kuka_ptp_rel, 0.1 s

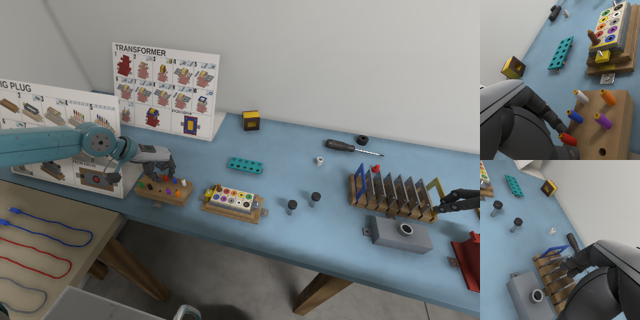R joints 60 93 -64 129 80 -46 10, 384 -335 194, 0 -1 -100, 87 50 0, 96, tips 15 -12 123, 21 106 124, 4 106 125. L joints 72 73 -96 99 93 -28 -22, 453 345 52, 0 0 -100, -76 65 0, 9, tips 15 -29 125, 15 -63 126, 7 -44 74. Torso joints 382. Base. Head 15 48. Camera 121 21 576, 65 17 -74, 26 -97 0

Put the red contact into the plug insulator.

L: GRIP(5.6)
L: SET_thumb({thumb_x -0.1, thumb_y -4.0, thumb_z 0.0})
L: SET_index({index_x 0.0, index_y 4.9, index_z 0.0})
